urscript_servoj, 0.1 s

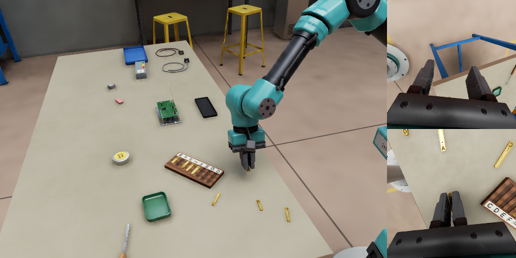R joints -20 53 86 -3 45 -76, 665 -1 64, -6 29 -96, 99 15 -1, 8. L joints 14 15 130 -69 23 130, 518 428 154, 32 14 -94, 95 -11 30, 59. Camera 806 685 668, 1 -82 -57, -100 2 -5
servoj([-0.3490, 0.9219, 1.5086, -0.0467, 0.7854, -1.3295]) # right
rq_move(234) # right
servoj([0.2370, 0.2554, 2.2769, -1.2052, 0.3996, 2.2766]) # left
rq_move(94) # left

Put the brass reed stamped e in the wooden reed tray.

servoj([-0.3354, 0.9497, 1.4371, -0.0808, 0.7869, -1.1693]) # right
rq_move(255) # right
